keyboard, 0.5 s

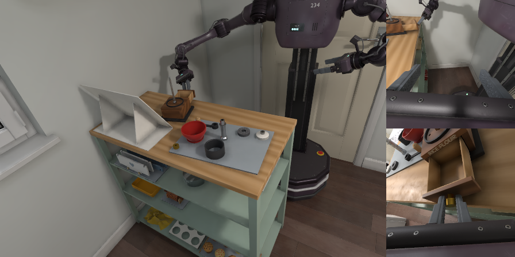R -136 648 1302, 8 58 -81, -82 50 27, 19. L 514 486 1034, -66 36 66, 71 0 70, 110. Base. Camera 1574, -9 58 81, 99 15 0

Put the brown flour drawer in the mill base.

R> a10 f1 s27 x18
